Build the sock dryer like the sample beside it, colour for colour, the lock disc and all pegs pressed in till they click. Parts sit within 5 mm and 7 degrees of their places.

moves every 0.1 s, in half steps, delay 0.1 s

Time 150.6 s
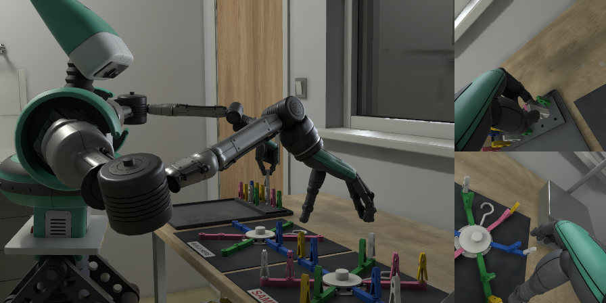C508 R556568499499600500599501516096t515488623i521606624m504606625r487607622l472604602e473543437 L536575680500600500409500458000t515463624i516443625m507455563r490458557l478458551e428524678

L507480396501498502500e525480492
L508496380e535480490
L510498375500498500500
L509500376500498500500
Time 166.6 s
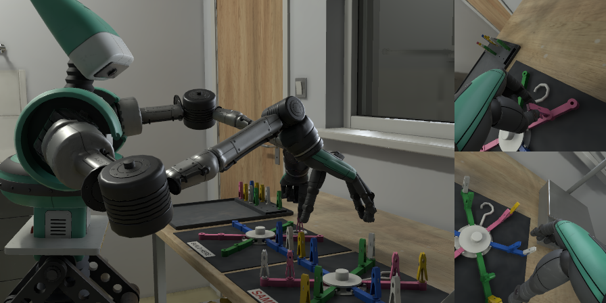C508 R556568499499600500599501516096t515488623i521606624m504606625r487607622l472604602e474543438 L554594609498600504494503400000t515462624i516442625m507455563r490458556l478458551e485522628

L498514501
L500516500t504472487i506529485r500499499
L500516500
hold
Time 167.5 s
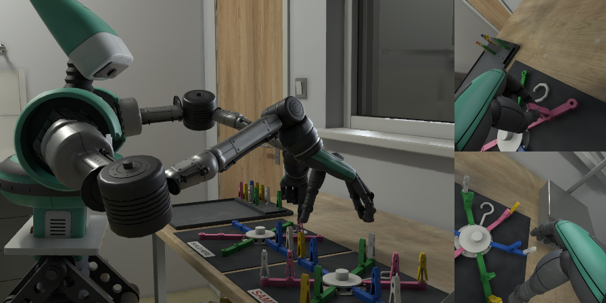C508 R556568499499600500599501516096t515488623i521606624m504606625r487607622l472604602e474543438 L554595610499600504494504400000t515462624i516442625m507455563r490457556l478458551e485523628

hold
L499496498
hold
hold
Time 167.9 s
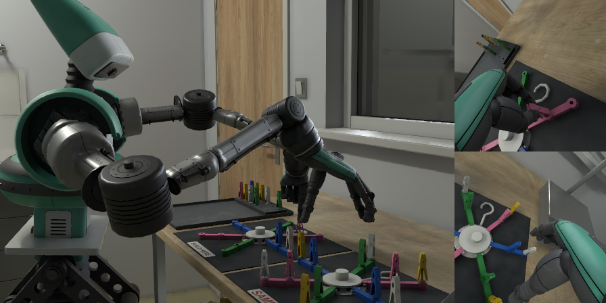C508 R556568499499600500599501516096t515488623i521606624m504606625r487607622l472604602e474543438 L554594610498600504494503400000t515462624i516442625m507455563r490457556l478458551e485522628

L500506500
L498514501
L498520501
L497528499
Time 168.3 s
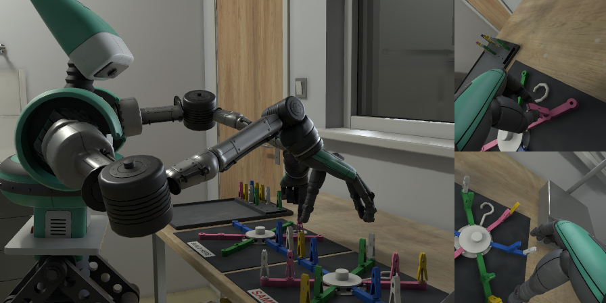C508 R556568499499600500599501516096t515488623i521606624m504606625r487607622l472604602e474543438 L554595610499600504494504400000t515462624i516442625m507455563r490457556l478458551e485523628

L497530499
L500528500
L501528502
hold
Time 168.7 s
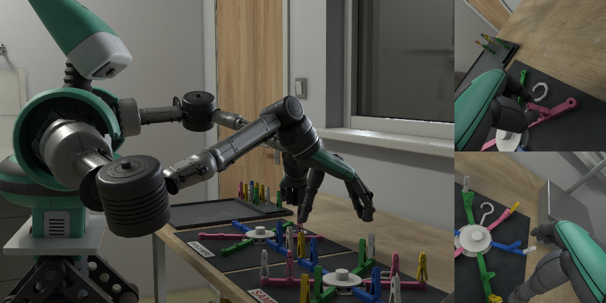C508 R555568499499600500599501516096t515488623i521606624m504606625r487607622l472604602e474543438 L554595609500600504494504400000t515462624i516442625m507455563r490457556l478458551e485524627

hold
hold
L498518501t502478491i504522491
L498514501t501492498i502508498e501500497
L498508501t500501500i500499500e501496497
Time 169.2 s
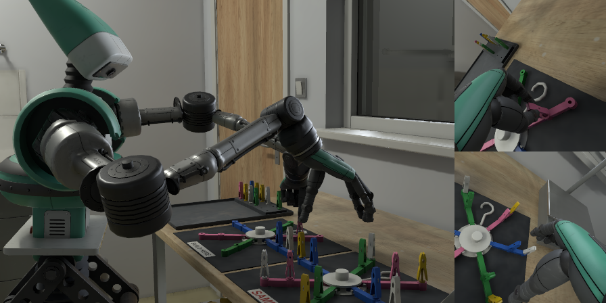C508 R555568499499600500599501516096t515488623i521606624m504606625r487607622l472604602e474543438 L554596609499600504494504400000t515462624i516442625m507455563r490457556l478458551e485524627

L498504501t500501500
L498502501t500502500i499499500
L498496501t500502500i499499500
L500488500t500507500i499495500m500500502r500501501l500501501
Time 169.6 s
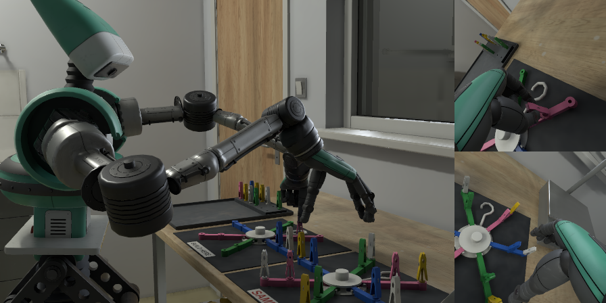C508 R556568499499600500599501516096t515488623i521606624m504606625r487607622l472604602e474543438 L554597609498600504494503400003t515465624i516439626m507455563r490457556l478458551e485523627

L499480503t500508500i499493500r500501502
L497466508497502499500i500495500m500501507r500502506l501502505
L497454517496504497500i500498500m500501504r500501504l501501504
L492450539495510498500m500501507l501502504
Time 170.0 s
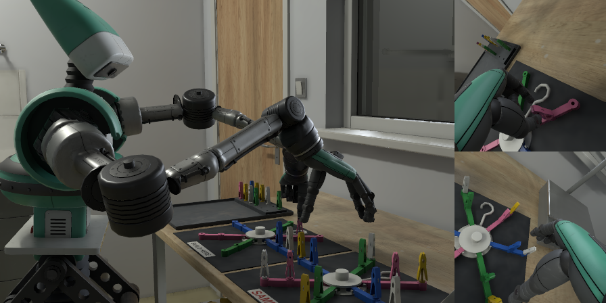C508 R556568499499600500599501516096t515488623i521606624m504606625r487607622l472604602e474543438 L554591610499600502493502400013t515473624i515433626m507456568r490459560l478460554e484519631

L486458562496518500500m499500505r500500502l501501503e461464570
L481474589497526499500m499500505e450470584
L478490606500530500500r500500502e439484590
L477498613500534500500r500500502l500500501e427490591
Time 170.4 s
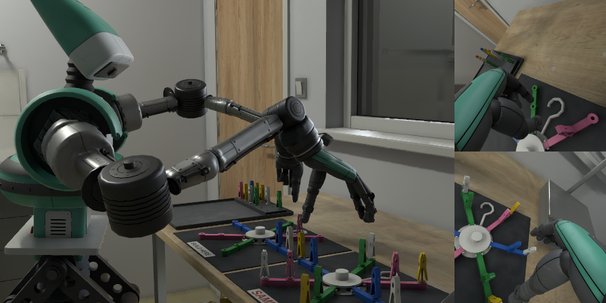C508 R556568499499600500599501516096t515488623i521606624m504606625r487607622l472604602e474543438 L551584623500600500480500402013t515473624i515433626m506457573r490459562l479462558e477514643

L475500614500534500500r500500502l500500501e423498584
L475498614500534500500r500500502e418506578
L478498615500534500500r500500502l500499501e417508567
L478500615500534500500
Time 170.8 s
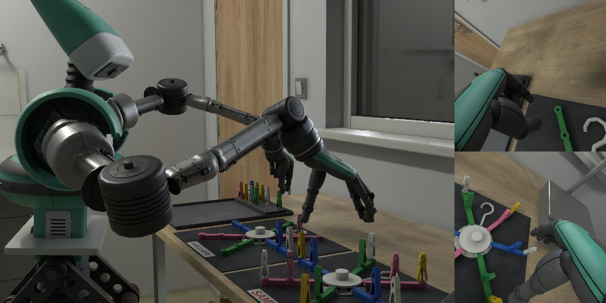C508 R556568499499600500599501516096t515488623i521606624m504606625r487607622l472604602e474543438 L546583651500600500453500412013t515473624i515433626m506457574r490459565l479462559e456514665

L475500614500534500500
L475500614500532500500
L476498616502532499500
L478500615502534499500e442518522
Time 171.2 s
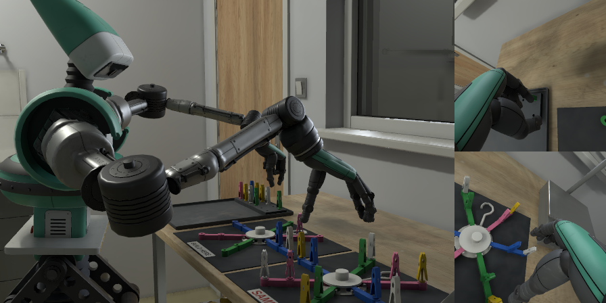C508 R556568499499600500599501516096t515488623i521606624m504606625r487607622l472604602e474543438 L541583673500600500435499424013t515473624i515433626m506457574r490459566l478461559e443518673

L478500615500534500500e452516516
L478498615500534500500e462514509
L476502612502534499500e477512507
L479504599502530499500
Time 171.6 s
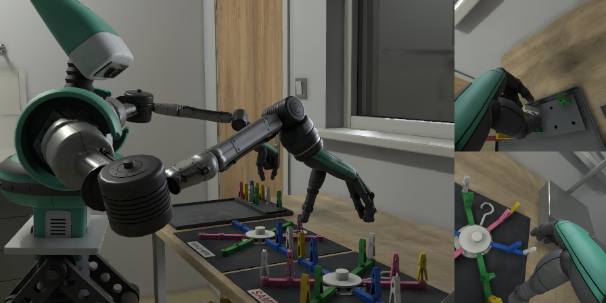C508 R556568499499600500599501516096t515488623i521606624m504606625r487607622l472604602e473543438 L536583701499600499416499445013t515473624i515433626m506457574r490459566l478461559e431522677

L484508581502524499500
L490510554502516499500
L494510529502510499500
L496506511
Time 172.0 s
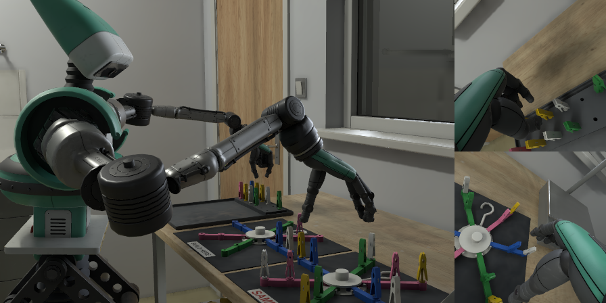C508 R556568499499600500599501516096t515488623i521606624m504606625r487607622l472604602e473543438 L533585716500600500409500459013t515473624i515433626m506457574r490459566l478461559e433524677

L499502503
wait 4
L499500498
hold
hold
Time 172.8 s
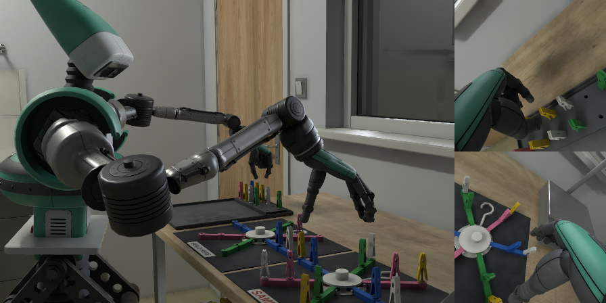C508 R556568499499600500599501516096t515488623i521606624m504606625r487607622l472604602e474543438 L532586717500600501408500460013t515473624i515433626m506457574r490459566l478461559e433524677

hold
L502514499498498501500
L503528501498496501500
L504538503
L503542501500498500500
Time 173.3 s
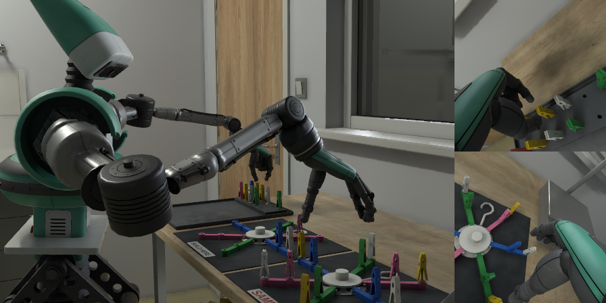C508 R556568499499600500599501516096t515488623i521606624m504606625r487607622l472604602e474543438 L533590717500600500409500458013t515473624i515433626m506457574r490459566l478461559e434526676

L502532499500498500500
L500518500
hold
hold
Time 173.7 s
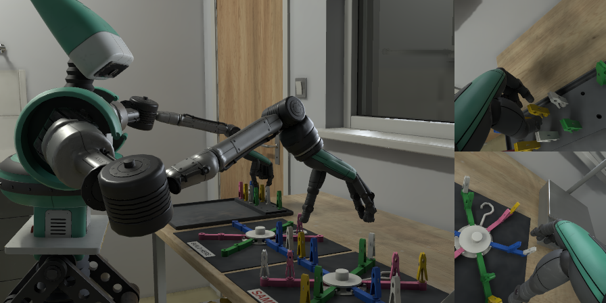C508 R556568499499600500599501516096t515488623i521606624m504606625r487607622l472604602e474543438 L533596717500600500409499458013t515473624i515433626m506457574r490459566l478461559e436527676

hold
hold
L500500500t500498500i500504500
Lt500496500i500506500
Li500506500
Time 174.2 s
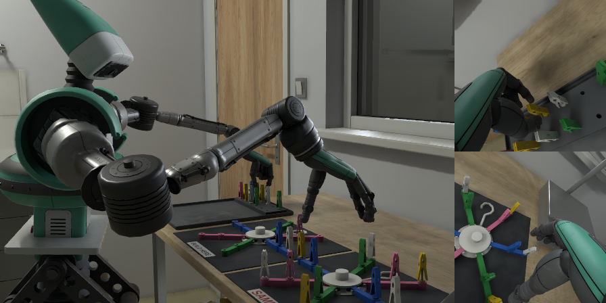C508 R556568499499600500599501516096t515488623i521606624m504606625r487607622l472604602e474543438 L533596717500600500409500458010t515471624i515436626m506457574r490459566l478461559e436527676

Lt500496501i501506500
Lt500497500i501506500
Lt500496500i501506500
Lt500495500i500506500
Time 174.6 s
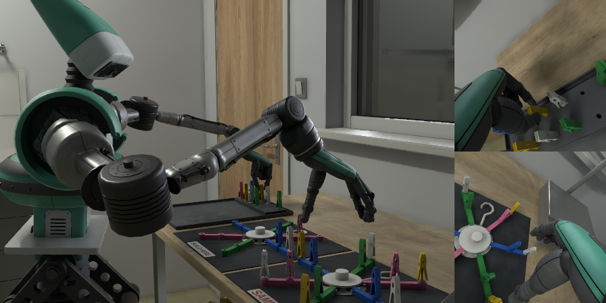C508 R556568499499600500599501516096t515488623i521606624m504606625r487607622l472604602e474543438 L533596717500600500409500458004t515468625i516442626m506457574r490459566l478461559e436527676

Lt500498499i500503499
Lt501494498i501508497m500500498r500500499l501500499
Lt501489496i502511495m501500497r500500497l501500497
Lt501488496i502511495
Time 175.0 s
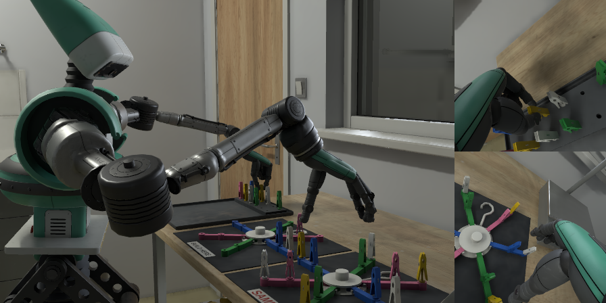C508 R556568499499600500599501516096t515488623i521606624m504606625r487607622l472604602e474543438 L533596717500600500409500458002t515467624i516444626m506457573r490459565l479461559e436527676

Lt501487496i502512496m500500497r500500497l501500497
Lm500500497r500500497
Lm500500497l500500498
Lm500500497r500500497l500500498
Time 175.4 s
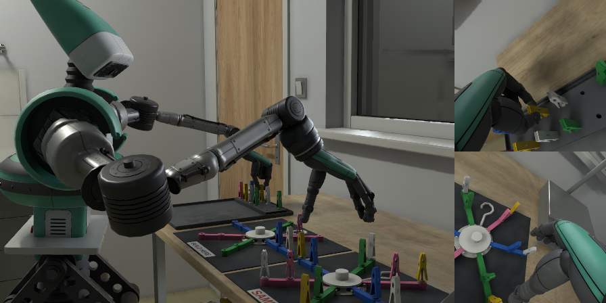C508 R556568499499600500599501516096t515488623i521606624m504606625r487607622l472604602e474543438 L533596717500600500409500458001t515466624i516444626m507456569r490460561l479461555e436527676

L500498500t502485495i503515494m500500497l500500498
L500494500t503476491i505524489m500500497r500499497l500499498
L500486500t504470487i506530484m500500497
L498466501t504469486l500499499
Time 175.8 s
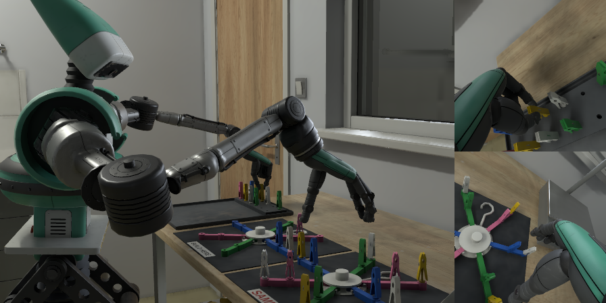C508 R556568499499600500599501516096t515488623i521606624m504606625r487607622l472604602e474543438 L533595717500600500409500458000t515466624i516445626m507456566r490459558l479460553e436527676

L497446499m500499498r500499498l500499499
L500426496l500499499e488478503
L503414488500496500500i506530484l500499499e489474501
L509420469500490500500r499499499e490476498
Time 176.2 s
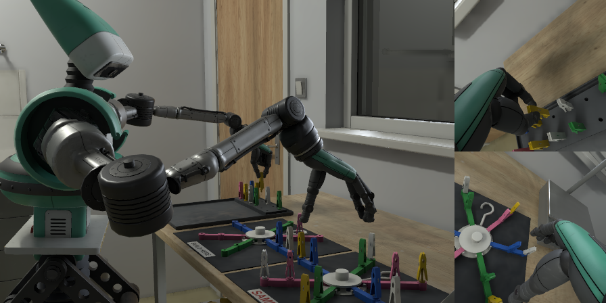C508 R556568499499600500599501516096t515488623i521606624m504606625r487607622l472604602e474543438 L533583717500600500410500457000t515465624i516445626m507455563r490458556l478459551e433524677

L516438446500486500500e495476498
L524464422501478502500e503482496
L532482402501472502500e521480492
L535496389501470502500
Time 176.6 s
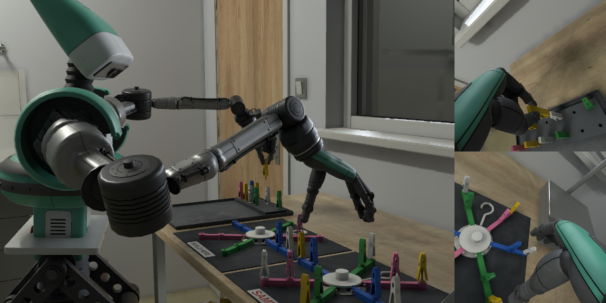C508 R556568499499600500599501516096t515488623i521606624m504606625r487607622l472604602e474543438 L537571703500600500416500445000t515465624i516445626m507455563r490457556l478458551e432519676

L535500385500468500500
L535500385500468500500
L536500387500468500500e570472466
L536500387500468500500e578468455
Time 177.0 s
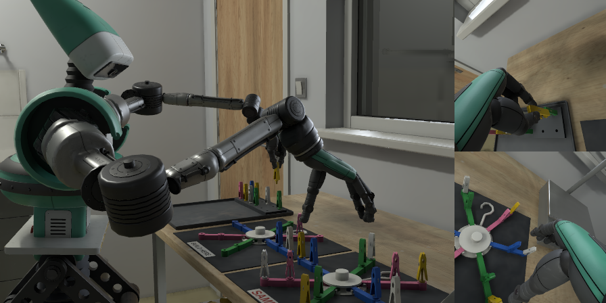C508 R556568499499600500599501516096t515488623i521606624m504606625r487607622l472604602e474543438 L546571676500600501433501425000t515465624i516445626m507455563r490457556l478458551e445513671

L535498385500466500500
L535500385500466500500
L535500385500468500500
L536500387500468500500e582488418
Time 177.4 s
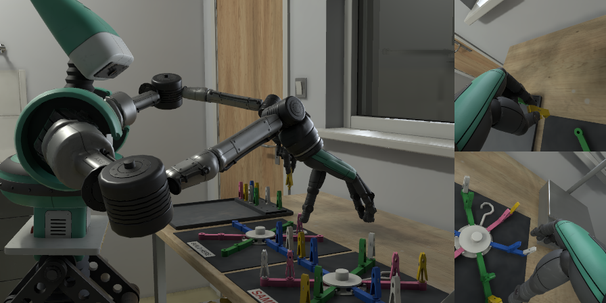C508 R556568499499600500599501516096t515488623i521606624m504606625r487607622l472604602e474543438 L554571651500600502454501411000t515465624i516445626m507455563r490457556l478458551e463509658

L536500387500468500500e580494408
L536498387500468500500e577504398
L535500385500470500500e569512391
L532504391500472500500
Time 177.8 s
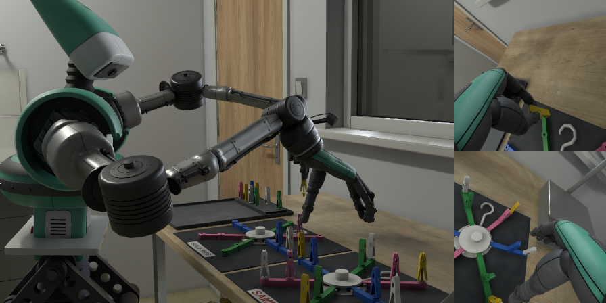C508 R556568499499600500599501516096t515488623i521606624m504606625r487607622l472604602e474543438 L562571626499600502477502403000t515465624i516445626m507455563r490457556l478458551e479509636

L529514404502474499500
L523532424502478499500
L517550447500486500500
L510564475500494500500
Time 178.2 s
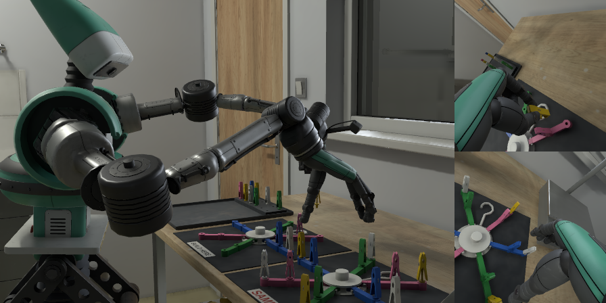C508 R556568499499600500599501516096t515488623i521606624m504606625r487607622l472604602e473543438 L567576610498600502492502400000t515465624i516445626m507455563r490457556l478458551e486516619

L504568494
L500556500499498498500
L498536501
L500516500
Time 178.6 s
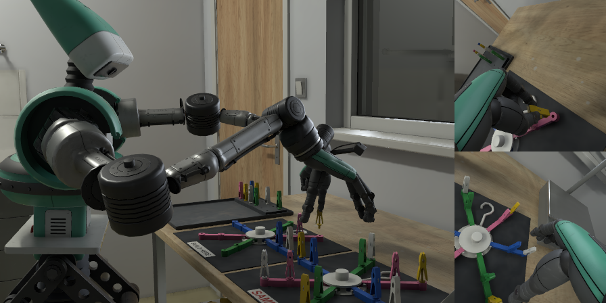C508 R556568500499600500599501516096t515488623i521606624m504606625r487607622l472604602e473543438 L567590608499600502494502400000t515465624i516445626m507455563r490457556l478458551e488526613

Lt505470487m500500499
hold
hold
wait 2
L499498503
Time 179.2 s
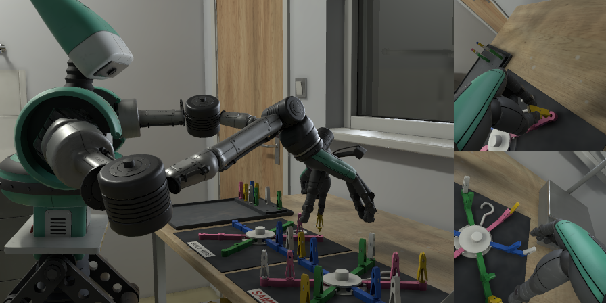C508 R556568499499600500599501516096t515488623i521606624m504606625r487607622l472604602e473543438 L567590608499600502494502400000t515465624i516445626m507455563r490457556l478458551e488526613

hold
hold
L500498500
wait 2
L500500500498498501500
L502502499498494501500
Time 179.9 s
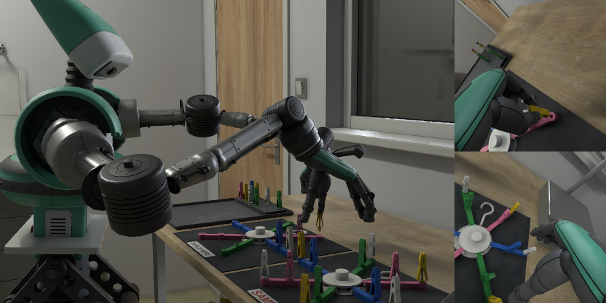C508 R556568499499600500599501516096t515488623i521606624m504606625r487607622l472604602e473543438 L567590608499600502494502400000t515465624i516445626m507455563r490457556l478458551e488526613

L502502499498492501500
L502504499498492501500
L503508501
L502512499
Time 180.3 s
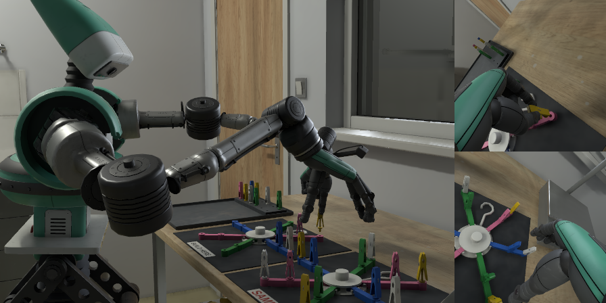C508 R556568499499600500599501516096t515488623i521606624m504606625r487607622l472604602e473543438 L568591608498600501499501400000t515465624i516445626m507455563r490457556l478458551e489528609

L501514502
L498514501
L500512500
L500510500
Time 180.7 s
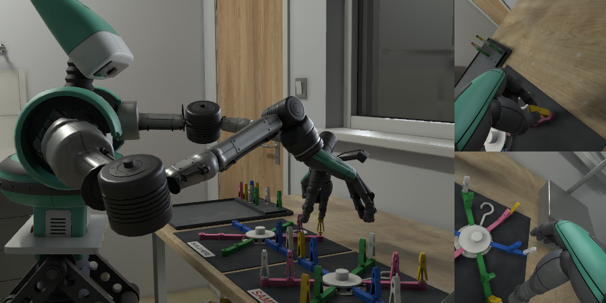C508 R556568499499600500599501516096t515488623i521606624m504606625r487607622l472604602e473543438 L568594608498600501500501400000t515465624i516445626m507455563r490457556l478458551e489530608

hold
hold
hold
L500510500
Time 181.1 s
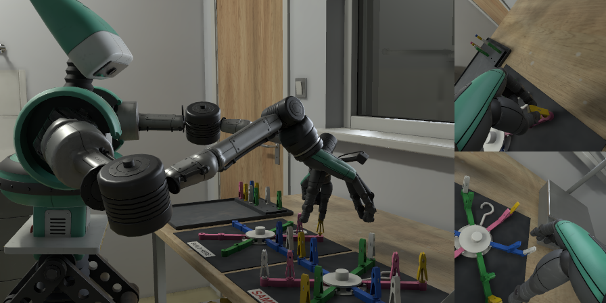C508 R556568499499600500599501516096t515488623i521606624m504606625r487607622l472604602e473543438 L568595608498600501500501400000t515465624i516445626m507455563r490457556l478458551e489531608

L500514500
L499520498
L499524498
L497524499t506470487e503520501
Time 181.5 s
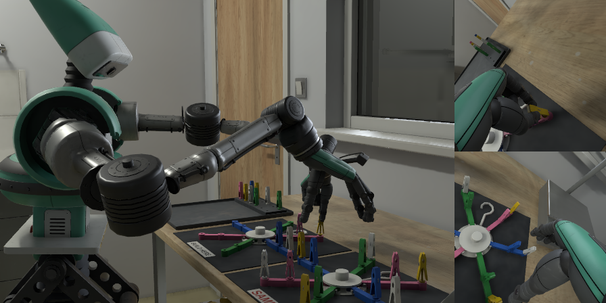C508 R555568499499600500599501516096t515488623i521606624m504606625r487607622l472604602e473543438 L568596608498600501500501400000t515465624i516445626m507455563r490457556l478458551e489531607

Le501516506
L500518500t504470487
L500518500
hold
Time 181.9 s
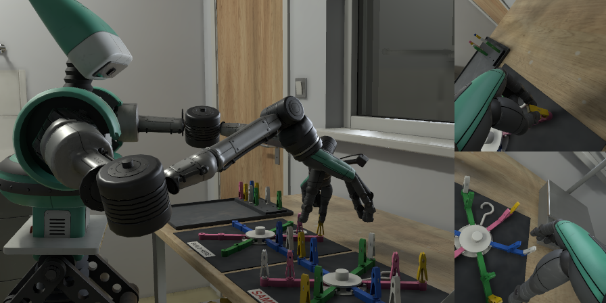C508 R555568499499600500599501516096t515488623i521606624m504606625r487607622l472604602e474543438 L568596608499600501500501400000t515465624i516445626m507455563r490457556l478458551e489533608

hold
L500514500t503477491i504524489
L500510500t501492498i501508497
L500506500t500501500i500499500
L498502501t500501500i500499500
L498500501t500502500i500499500
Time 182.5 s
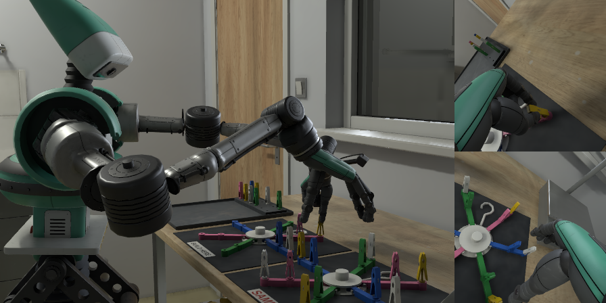C508 R556568499499600500599501516096t515488623i521606624m504606625r487607622l472604602e474543438 L568596608498600501500501400003t514467624i516443626m507455563r490457556l478458551e489533608

L500496500t500502500i499498500
L500486500t501505500i499493500m500500502r500501501l500501501
L498474501t501508500i499490499r501503503l500500503
L494460510499502498500t500505500i499493499m500501507r500502506l501502505
